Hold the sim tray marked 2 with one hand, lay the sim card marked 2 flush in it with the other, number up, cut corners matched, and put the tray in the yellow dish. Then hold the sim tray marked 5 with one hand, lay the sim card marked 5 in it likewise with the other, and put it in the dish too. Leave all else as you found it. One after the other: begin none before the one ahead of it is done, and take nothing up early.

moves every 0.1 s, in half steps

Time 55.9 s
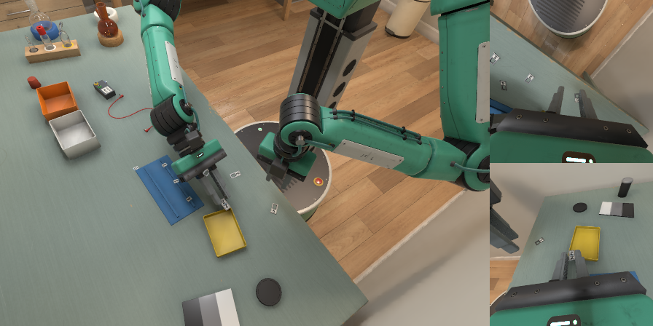C556 R498649318552556436422500437015e449606443 L531647330500600501590500456030e622610328

R502506452500516500500 L527504466498472499500
R500506473 L518504480
R500504485 L511502491
L505500497
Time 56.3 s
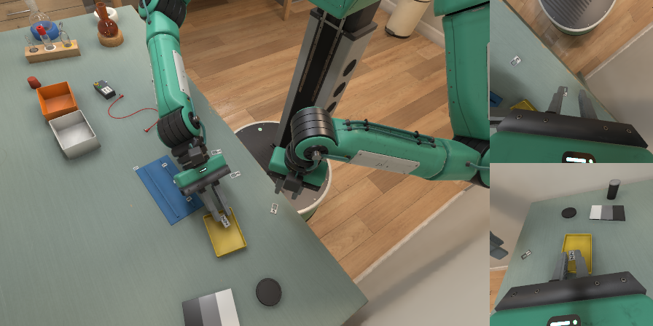C556 R499651310548556432418500443015e453606437 L535648325500600500594500467030e627608328

hold
hold
hold
R501500502
R501504502
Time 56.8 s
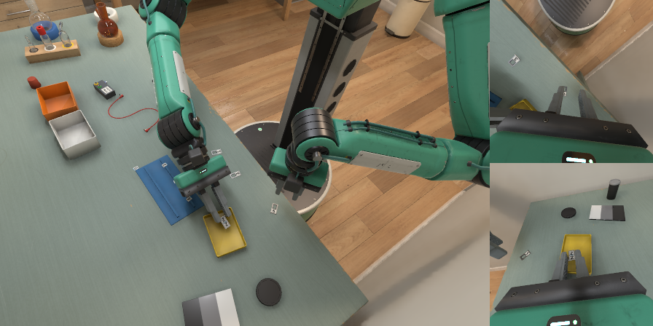C556 R499651310548556432418500443015e454606437 L535649325501600500594499467030e627608328

R501508502
R501508502500502500500
R501508502
R501508504
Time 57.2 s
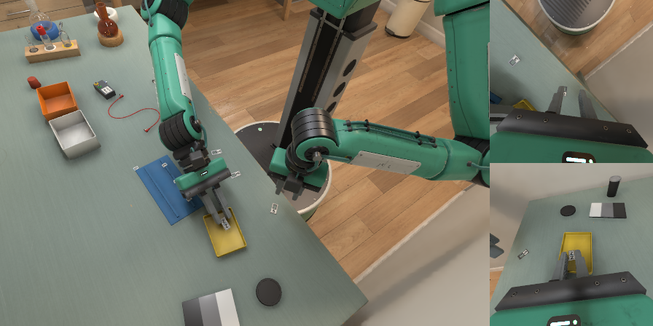C556 R499654310547556432418500443015e455606437 L535649325501600500594499467030e627608328

R501508504
R501504502
R501502502
R499502502
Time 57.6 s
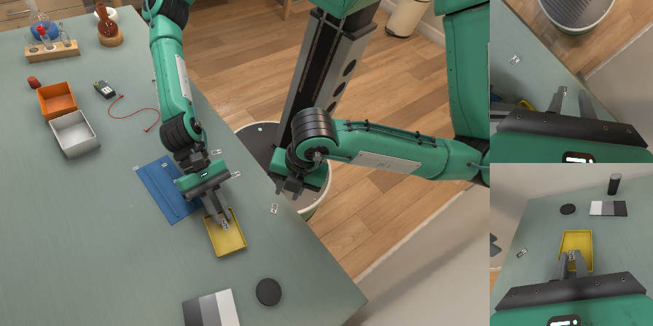C556 R499655310547556432418500443015e455607437 L535649325501600500594499467030e627608328

R499504502
R501502502
R501502502
R501504502
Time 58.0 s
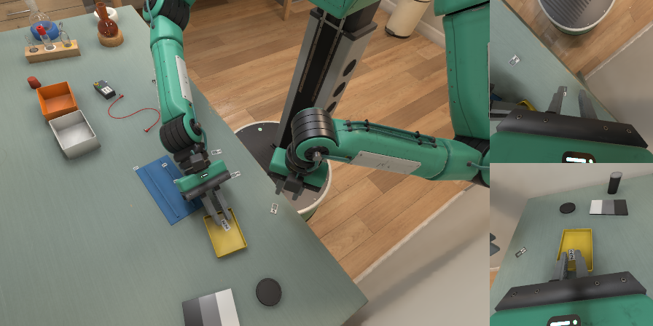C556 R499656310547556432418500443015e456607437 L535649325501600500594499467030e627608328

R499504502
R499504502
hold
R501498502
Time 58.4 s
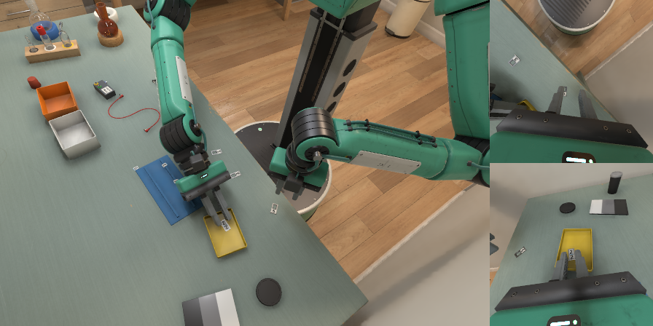C556 R499656310547556432418500443015e456607437 L535649325501600500594499467030e627608328

hold
hold
R499498504
hold
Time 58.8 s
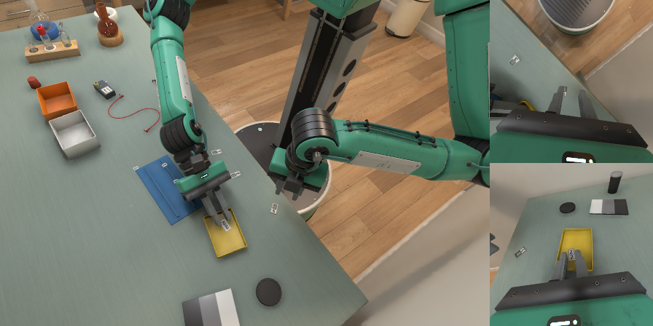C556 R499656310547556432418500443015e456607437 L535649325501600500594500467030e627608328

hold
hold
R501498502500500500510
R501498502500500500506
hold
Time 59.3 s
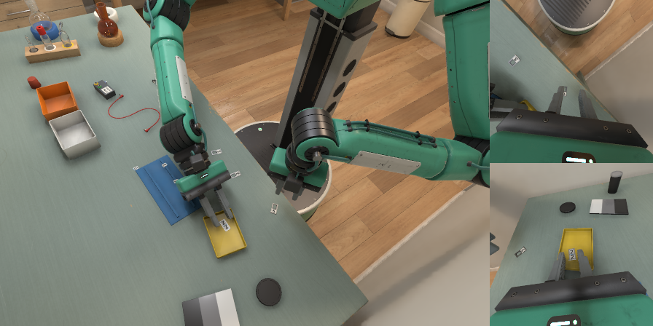C556 R499656310547556432418500443021e456607437 L535649325501600500594499467030e627608328

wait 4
R499498502
hold
hold
R501492502
R501484502
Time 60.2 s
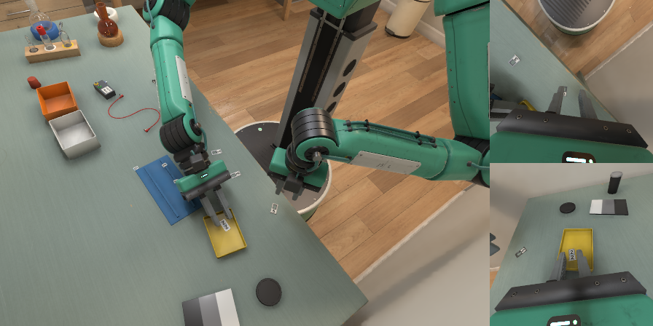C556 R499655310547556432418500443021e456607437 L535649325501600500594499467030e627608328

R499472502
R499464502
R501472502
hold
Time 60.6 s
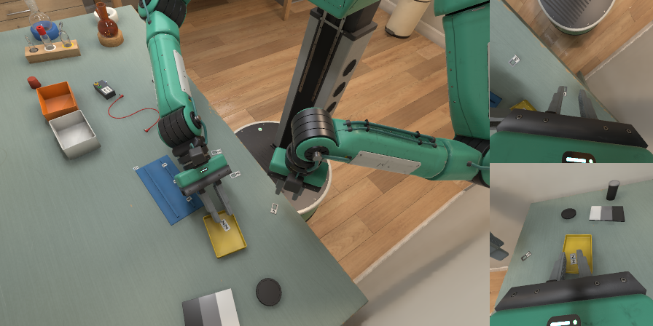C556 R499650310547556432418500443021e453605437 L535649325501600500594499467030e627608328

hold
hold
L494504498500498500500
L488510492500494500500
L481518486500492500500
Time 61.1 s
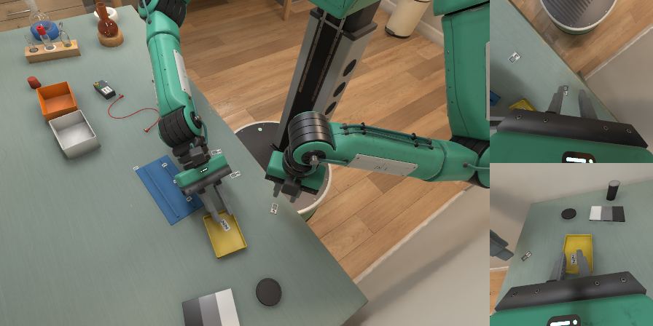C556 R499650310547556432418500443021e453605437 L534650323501600500595499470030e626609328

L480524484500490500500
L483526487
L488524490498496501500
L493516496
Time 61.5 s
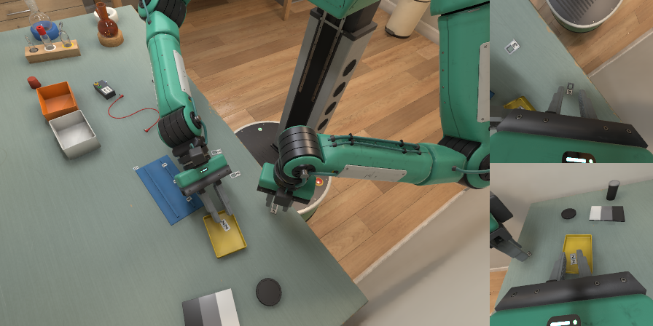C556 R499650310547556432418500443021e453605437 L530656320501600500596500474030e622611329

L496508499
L498502501500500500500
hold
L501498502
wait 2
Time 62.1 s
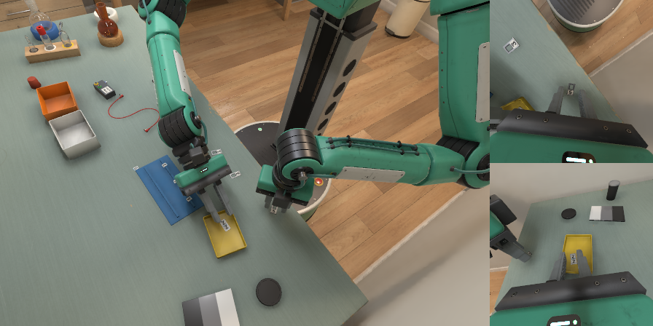C556 R499650310547556432418500443021e453605437 L530657320500600500596500474030e622612330

hold
L499500502500500500470
L501502504
L500504506
L500504506
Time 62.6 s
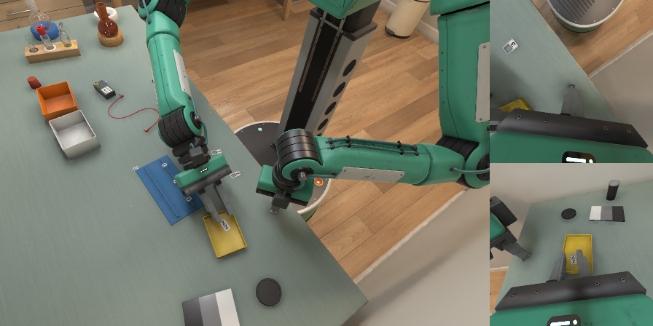C556 R499650310547556432418500443021e453605437 L530658320500600500596500474000e622612330

L501504504
hold
L501502502
L501504502
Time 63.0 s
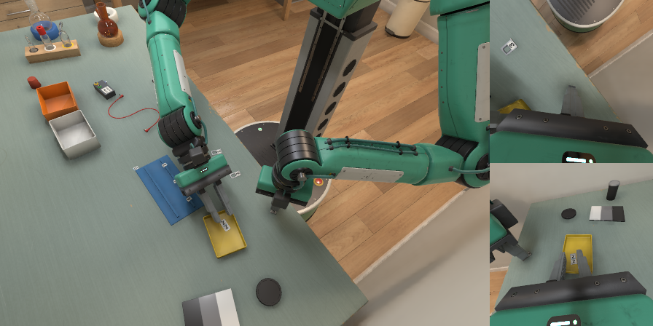C556 R499650310547556432418500443021e453605437 L530659321500600500596500474000e622612330

hold
L499502504
L499502504
L499502502
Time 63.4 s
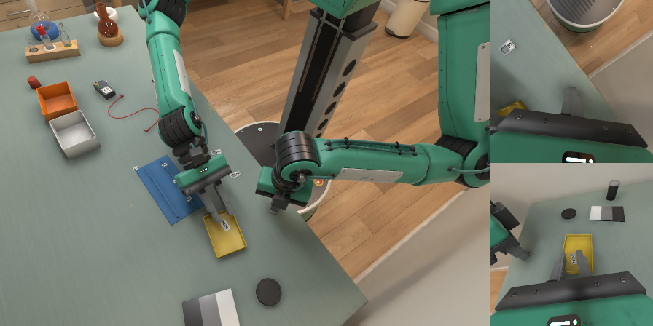C556 R499650310547556432418500443021e453605437 L530659321500600500596500474000e622612331

L499498502
hold
hold
L501498502
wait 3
L499500502
L499504502
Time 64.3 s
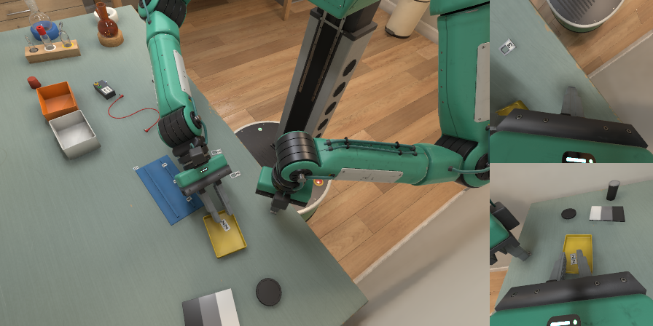C556 R499650310547556432418500443021e453605437 L530659321500600500596500474000e622612331

L499508502
L501512502500498500500
L501514502500492500500
L501516502500482500500
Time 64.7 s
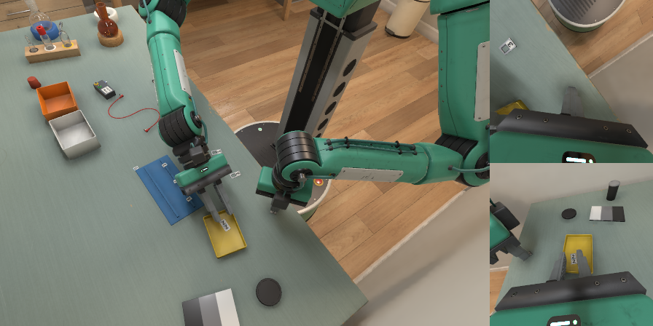C556 R499650310547556432418500443021e453605437 L530659321500600500597500476000e622612331

L501516504500460500500
L501516504501440498500
L501516504501424498500
L501516504501414498500
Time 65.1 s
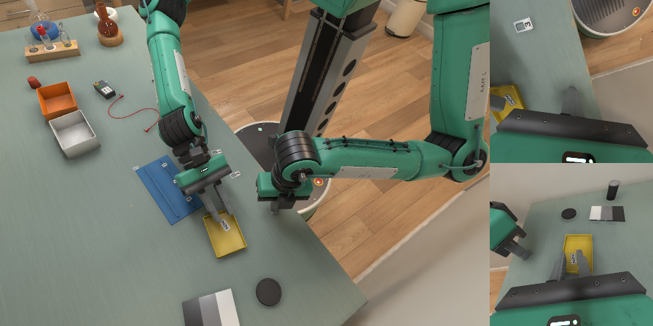C556 R499650310547556432418500443021e453605437 L530659320500600499599500514000e620617337

L501516504502410501500
L501516504502412501500
L503516505502426499500
L503516505502444499500
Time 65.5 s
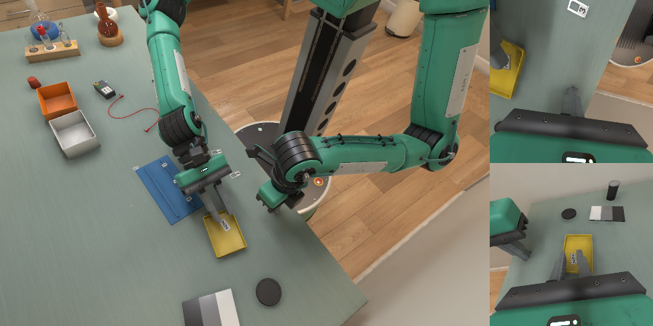C556 R499650310547556432418500443021e453605437 L530659320500600500573500568000e616625349

L504512507502464501500
L502506507500482500500
L503498505e498500499
L503490505502498499530e498496493
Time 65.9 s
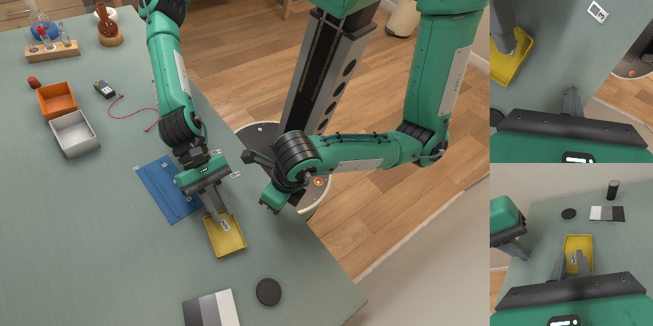C556 R499650310547556432418500443021e453605437 L530659320500600499561500579000e615627353

L501482504e496498493
L499480504500500500500
L499484502
L499490502
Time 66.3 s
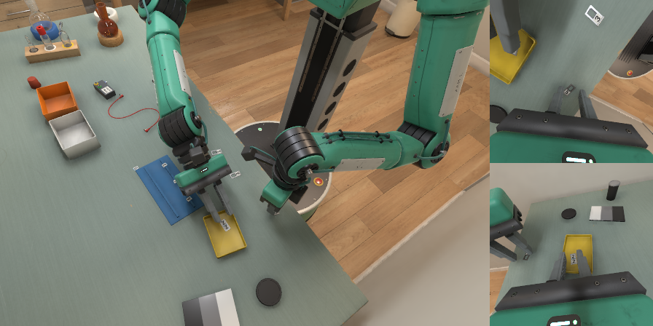C556 R499650310547556432418500443021e453605437 L530656321500600500561500579030e614626351

L501494502
hold
hold
L499498502
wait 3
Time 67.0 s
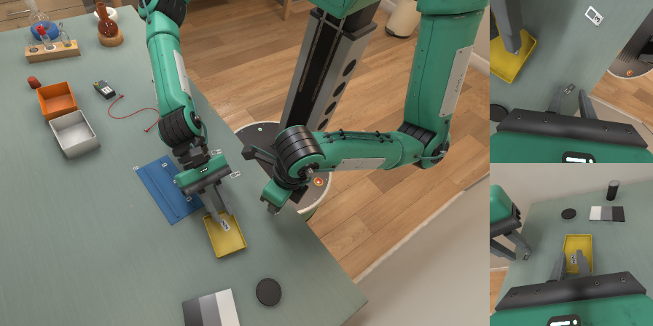C556 R499650310547556432418500443021e453605437 L530656321500600500561500579030e614626351

Le505492485
Le518478461
Le523466442
Le525460437
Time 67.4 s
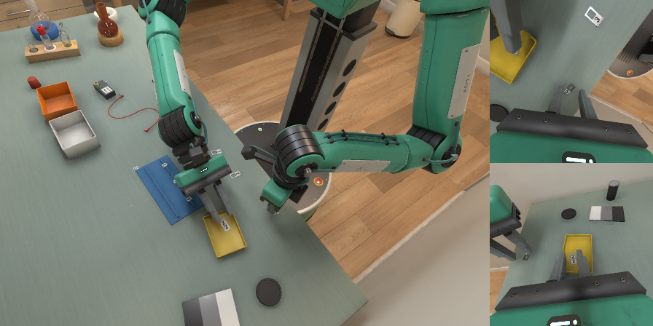C556 R499650310547556432418500443021e453605437 L530656321501600500561500579030e617622344

Le521458437
Le517460444
L501498504
hold
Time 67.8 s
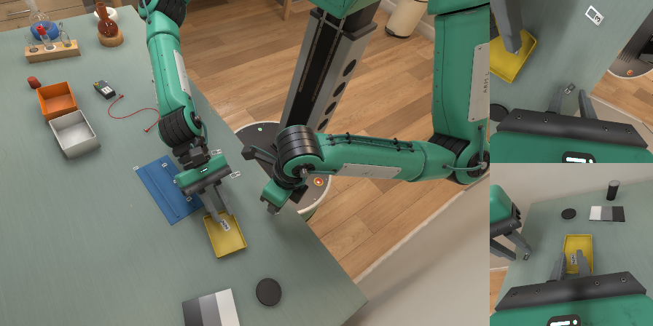C556 R499650310547556432418500443021e453605437 L530656320501600500561500579030e621615334

hold
hold
L499494502501500502500
L499488502503502503503
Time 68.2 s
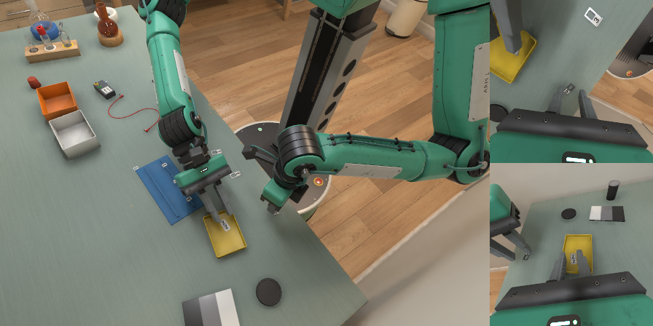C556 R499650310547556432418500443021e453605437 L530655321499600501561500579030e621615334

L502484501509510511500
L502484501517516520500
L502488501525522528500
L501490498531526534500
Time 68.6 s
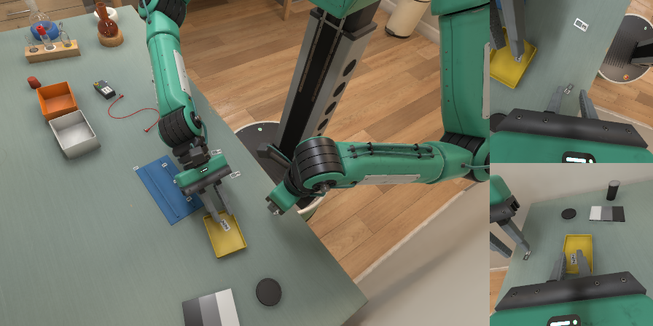C556 R499650310547556432418500443021e453605437 L530653321485597517571499570033e627613334

L501492498535528536500
L501494498538530532500
L501494498541530531500
L501494496543530530500
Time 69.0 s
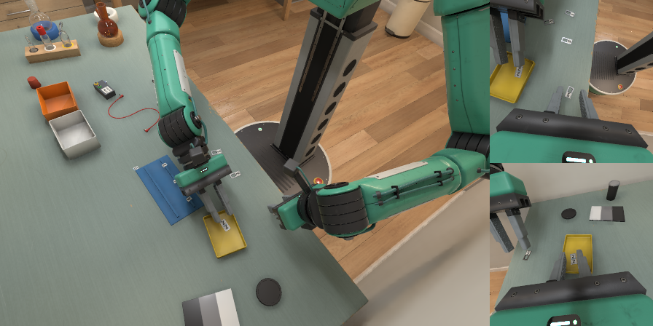C556 R499650310547556432418500443021e453605437 L530652320471582549585500552033e631611334

L501496496543528525500
L499496496539526522500
L499502498533522516500
L501510498522516509500
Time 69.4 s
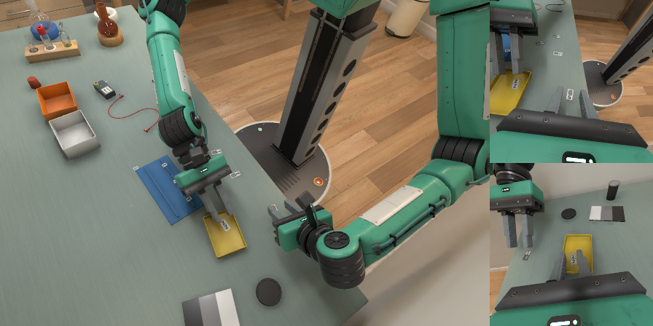C556 R499650310547556432418500443021e453605437 L530652318471561574593500536033e623613332

L500512500512508503500
L499510502
hold
hold
